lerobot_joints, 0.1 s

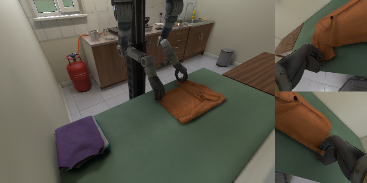R joints 25 -25 -28 110 -16 -50 8, 367 -153 815, 2 0 -100, 100 -9 2, 24, tips 15 30 123, 21 68 125, 4 71 124, -13 70 122, -28 73 109. L joints -13 -21 -24 108 -43 -72 67, 323 112 814, 2 1 -100, -90 -43 -3, 6, tips 17 -41 120, 21 -59 123, 4 -65 124, -12 -63 122, -28 -65 109. Torso joints 658. Base. Camera 829 -627 1354, -66 44 -61, 57 82 -2
{"right_j1.pos": 25.4, "right_j2.pos": -24.8, "right_j3.pos": -28.0, "right_j4.pos": 109.7, "right_j5.pos": -16.4, "right_j6.pos": -49.9, "right_j7.pos": 8.1, "right_grip.pos": 25, "right_thumb_x.pos": 15.3, "right_thumb_y.pos": 30.4, "right_thumb_z.pos": 122.8, "right_index_x.pos": 21.0, "right_index_y.pos": 67.8, "right_index_z.pos": 124.7, "right_middle_x.pos": 3.9, "right_middle_y.pos": 71.1, "right_middle_z.pos": 124.4, "right_ring_x.pos": -12.8, "right_ring_y.pos": 70.5, "right_ring_z.pos": 121.7, "right_little_x.pos": -27.7, "right_little_y.pos": 72.8, "right_little_z.pos": 109.3, "left_j1.pos": -13.1, "left_j2.pos": -20.5, "left_j3.pos": -23.7, "left_j4.pos": 107.9, "left_j5.pos": -43.3, "left_j6.pos": -71.8, "left_j7.pos": 67.4, "left_grip.pos": 6, "left_thumb_x.pos": 16.6, "left_thumb_y.pos": -41.3, "left_thumb_z.pos": 119.7, "left_index_x.pos": 21.0, "left_index_y.pos": -58.8, "left_index_z.pos": 123.0, "left_middle_x.pos": 3.8, "left_middle_y.pos": -65.2, "left_middle_z.pos": 123.5, "left_ring_x.pos": -12.5, "left_ring_y.pos": -63.4, "left_ring_z.pos": 121.6, "left_little_x.pos": -28.0, "left_little_y.pos": -65.4, "left_little_z.pos": 109.3, "t1.pos": 657.8, "forward.pos": 0.0, "left.pos": 0.0, "turn_left.pos": 0.0}

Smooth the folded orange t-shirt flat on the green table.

{"right_j1.pos": 25.5, "right_j2.pos": -24.2, "right_j3.pos": -28.1, "right_j4.pos": 109.2, "right_j5.pos": -16.2, "right_j6.pos": -50.2, "right_j7.pos": 8.2, "right_grip.pos": 22, "right_thumb_x.pos": 15.3, "right_thumb_y.pos": 31.3, "right_thumb_z.pos": 122.9, "right_index_x.pos": 21.1, "right_index_y.pos": 67.9, "right_index_z.pos": 124.8, "right_middle_x.pos": 3.9, "right_middle_y.pos": 71.1, "right_middle_z.pos": 124.6, "right_ring_x.pos": -12.8, "right_ring_y.pos": 67.3, "right_ring_z.pos": 121.7, "right_little_x.pos": -27.7, "right_little_y.pos": 69.6, "right_little_z.pos": 109.3, "left_j1.pos": -12.8, "left_j2.pos": -20.3, "left_j3.pos": -23.5, "left_j4.pos": 107.5, "left_j5.pos": -42.9, "left_j6.pos": -71.4, "left_j7.pos": 67.8, "left_grip.pos": 0, "left_thumb_x.pos": 16.9, "left_thumb_y.pos": -47.8, "left_thumb_z.pos": 117.8, "left_index_x.pos": 20.0, "left_index_y.pos": -54.4, "left_index_z.pos": 122.0, "left_middle_x.pos": 3.8, "left_middle_y.pos": -61.4, "left_middle_z.pos": 123.4, "left_ring_x.pos": -12.5, "left_ring_y.pos": -61.5, "left_ring_z.pos": 121.6, "left_little_x.pos": -27.9, "left_little_y.pos": -63.6, "left_little_z.pos": 109.3, "t1.pos": 657.6, "forward.pos": -0.2, "left.pos": -0.1, "turn_left.pos": 0.0}
